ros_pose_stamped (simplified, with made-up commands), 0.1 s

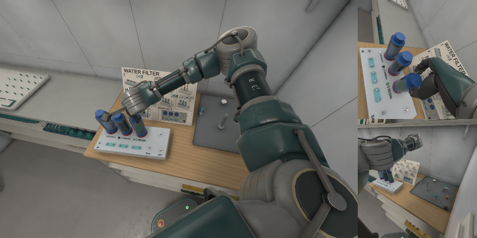R 546 -18 208, 0 -1 -100, 99 15 0, 50, tips 15 14 124, 24 79 125, 6 80 125, -10 41 64, -21 39 59. Base. Head -27 56. Camera 118 -35 740, 50 -25 -83, -45 -89 0
pose: {position: {x: 0.5460, y: -0.0183, z: 0.2084}, orientation: {x: 0.652, y: 0.758, z: -0.002, w: 0.004}}
gripper: {position: 0.0503}
thumb: {thumb_x: 0.0152, thumb_y: 0.0142, thumb_z: 0.1242}
index: {index_x: 0.0236, index_y: 0.0793, index_z: 0.1252}
middle: {middle_x: 0.0062, middle_y: 0.0797, middle_z: 0.1252}
ring: {ring_x: -0.0097, ring_y: 0.0407, ring_z: 0.0645}
little: {little_x: -0.0210, little_y: 0.0390, little_z: 0.0587}
base: {forward: 0.0000, left: 0.0000, turn_left: 0.000}
head: {pan: -0.469, tilt: 0.973}

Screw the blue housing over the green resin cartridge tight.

pose: {position: {x: 0.5453, y: -0.0185, z: 0.2086}, orientation: {x: 0.483, y: 0.876, z: -0.001, w: 0.003}}
gripper: {position: 0.0507}
thumb: {thumb_x: 0.0145, thumb_y: 0.0144, thumb_z: 0.1242}
index: {index_x: 0.0236, index_y: 0.0795, index_z: 0.1252}
middle: {middle_x: 0.0062, middle_y: 0.0799, middle_z: 0.1251}
ring: {ring_x: -0.0097, ring_y: 0.0407, ring_z: 0.0662}
little: {little_x: -0.0209, little_y: 0.0390, little_z: 0.0592}
head: {pan: -0.468, tilt: 0.972}
